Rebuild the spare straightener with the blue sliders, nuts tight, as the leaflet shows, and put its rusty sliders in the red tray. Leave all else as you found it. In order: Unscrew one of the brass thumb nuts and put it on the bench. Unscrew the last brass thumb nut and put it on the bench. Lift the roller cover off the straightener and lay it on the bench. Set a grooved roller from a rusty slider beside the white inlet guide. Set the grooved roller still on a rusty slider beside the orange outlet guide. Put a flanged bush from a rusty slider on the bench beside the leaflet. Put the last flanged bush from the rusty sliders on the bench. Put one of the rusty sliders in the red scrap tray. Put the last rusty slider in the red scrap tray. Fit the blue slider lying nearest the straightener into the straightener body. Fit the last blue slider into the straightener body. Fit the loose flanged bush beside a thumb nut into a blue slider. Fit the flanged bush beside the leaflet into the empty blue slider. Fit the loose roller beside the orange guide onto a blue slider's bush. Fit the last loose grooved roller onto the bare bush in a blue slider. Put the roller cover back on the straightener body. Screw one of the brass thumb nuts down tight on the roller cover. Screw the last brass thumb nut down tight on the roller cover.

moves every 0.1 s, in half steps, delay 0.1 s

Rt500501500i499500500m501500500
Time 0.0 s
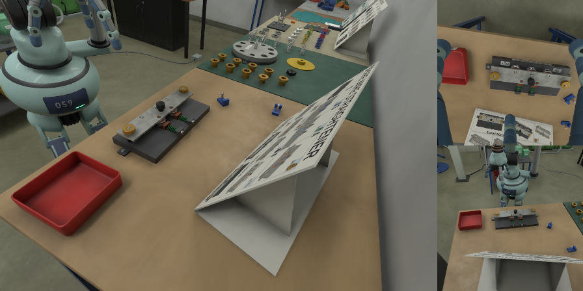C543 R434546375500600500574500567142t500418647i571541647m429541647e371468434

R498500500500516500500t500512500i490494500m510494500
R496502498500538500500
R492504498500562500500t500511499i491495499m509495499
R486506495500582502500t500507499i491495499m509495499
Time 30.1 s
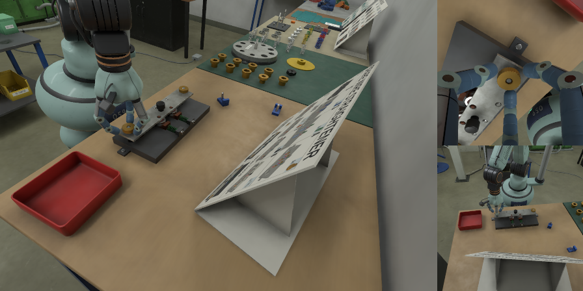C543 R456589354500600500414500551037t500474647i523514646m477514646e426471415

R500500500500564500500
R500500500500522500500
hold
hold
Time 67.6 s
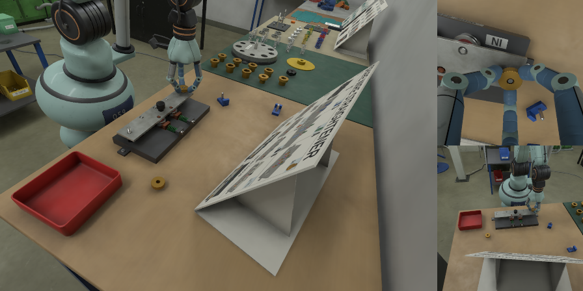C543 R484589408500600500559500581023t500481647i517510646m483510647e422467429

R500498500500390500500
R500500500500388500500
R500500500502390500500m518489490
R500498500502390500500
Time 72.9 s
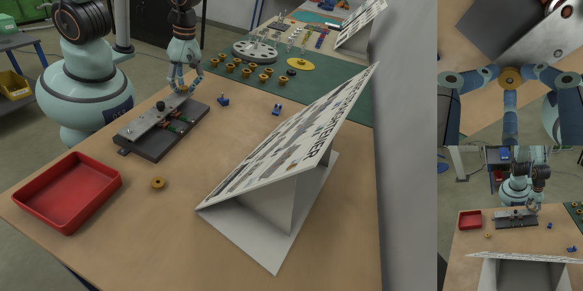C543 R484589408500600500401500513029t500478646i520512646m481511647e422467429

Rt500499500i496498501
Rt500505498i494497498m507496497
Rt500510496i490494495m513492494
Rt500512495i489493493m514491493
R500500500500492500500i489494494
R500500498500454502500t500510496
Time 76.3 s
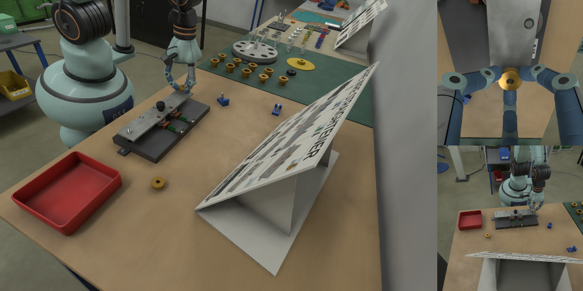C543 R484589408499600501433499574023t500481646i516511646m482510647e423467429

R500500498500478500500
hold
hold
Rt500510496i490491494m515493493
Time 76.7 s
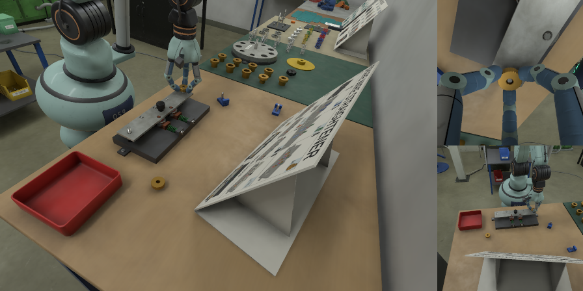C543 R484588408499600500415499552023t500480646i516510646m482509647e422467429

R500500498500504500500t500503499i496497498m505498498
Rt500499500i501501500m499500500
R500500498500510500500t500497500i503502500m497501500
R500500498498546500500t500495500i504502500m496502500
R500500500498586500500t500494500i505502500m496503499
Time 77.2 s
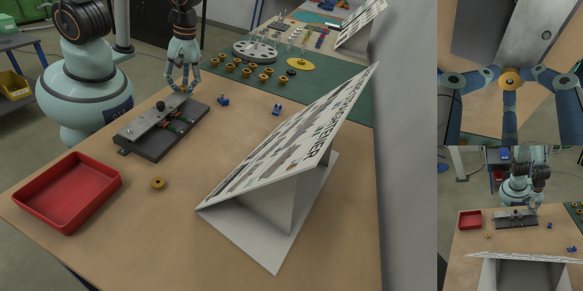C543 R484588408500600501417499555028t500478647i517512646m480511647e422467429

R500500500500604500500t500496500
R500500500500606500500m499501500
R500500500498606502500
R500500500498604502500m501500500
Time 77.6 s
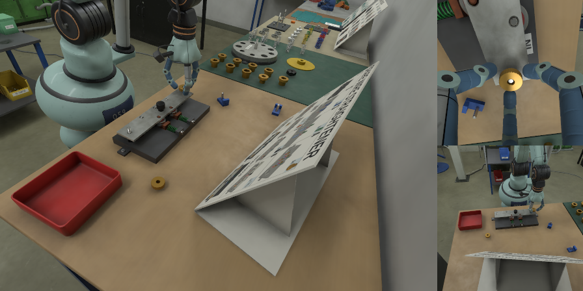C543 R484588408500600500474500597037t500473647i522514646m476513646e422467429

R500500500500606500500
R500500500500606500500
R500500500500606500500
R500500500498606500500
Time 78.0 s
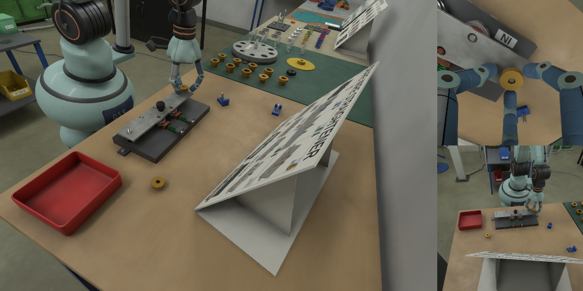C543 R483588408499600500552500586037t500473647i522514646m477513647e422467429

R500500500498606500500
R500500500500606500500
R500500500500606500500
R500500500500606500500
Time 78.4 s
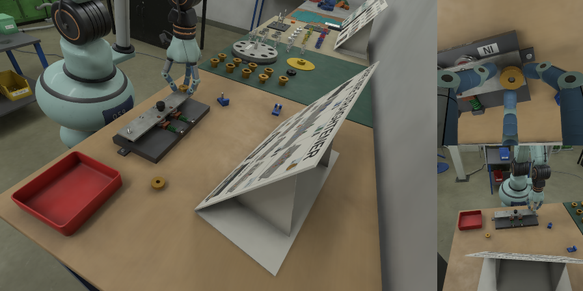C543 R483588408500600500597500523037t500473647i522514646m477513646e422467429

R500500500500604500500
R500500500500606500500
R500500500500606500500
R500500500498598500500
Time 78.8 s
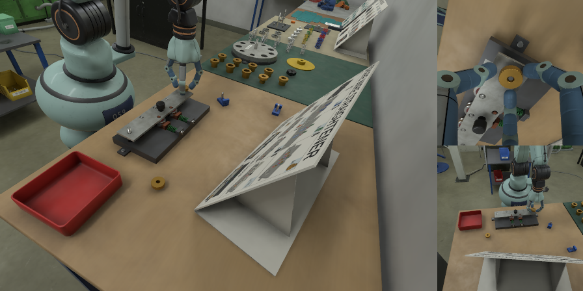C543 R484588408500600500583500445037t500473647i522514646m477513646e422467429

R500500500498560500500
R500500500500522500500
hold
hold
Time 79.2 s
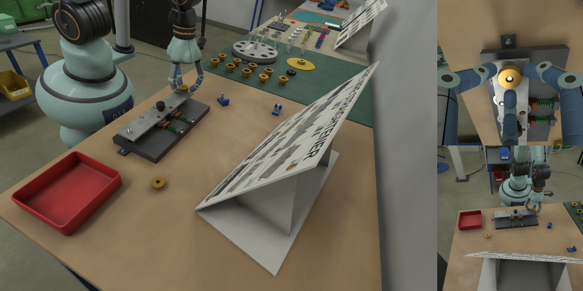C543 R484588408500600500549500413037t500473647i522514646m477513646e422467429

Rt500505500i497497500m504498500
hold
Rt500505500m504498500
Ri497498500m504497500
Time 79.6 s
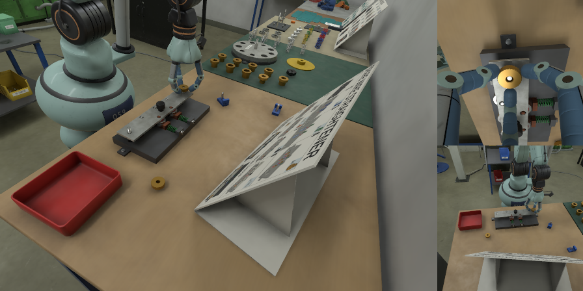C543 R484588408500600500549500413030t500477647i520512646m480512647e422467429

Rt500499500i497498500m504497500
R500500500t500499500i499500500m504497500
Ri501501500m504498500
Rt500504498i496498498m504498498
Rt500509497i490494496m510495495
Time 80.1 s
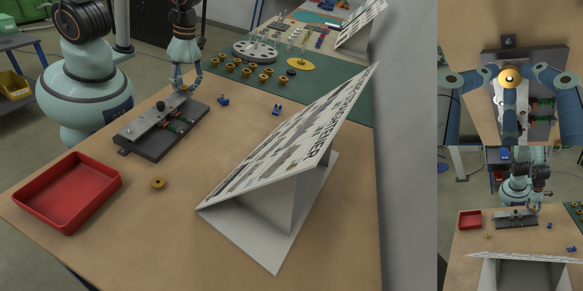C543 R483588408500600500549500413026t500477646i519511646m484509647e422467429

Rt500509497i489494496
R500500500500492500500t500509497i488493495m511494494
R500500500500454500500t500510496i488493494m512493493
R500500500500416500500
R500500502502398500500i487492494m513493493
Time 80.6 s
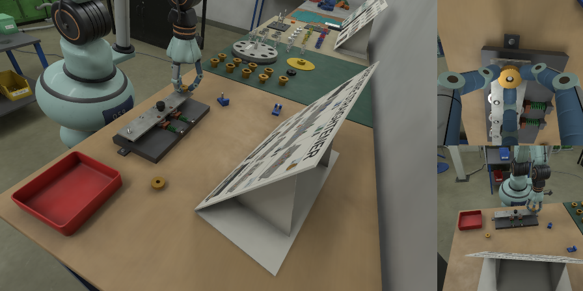C543 R484588408500600500568500427024t500479646i518511646m484509646e422467429

R500500502502394500500t500511495i486491492m514492492
R500500500500392500500t500512495i484489492m517491491
R498500500500394500500t500513494i484488491m518491490
R498500500500392500500
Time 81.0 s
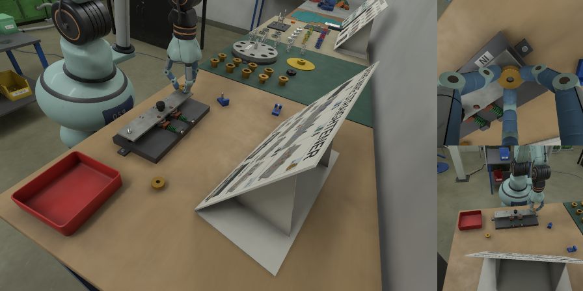C543 R484588408500600500600500498023t500479646i517511646m484509646e422467429

R498500500500392500500
R498500500500396500500
R498500500502394500500
R498500500500394500500
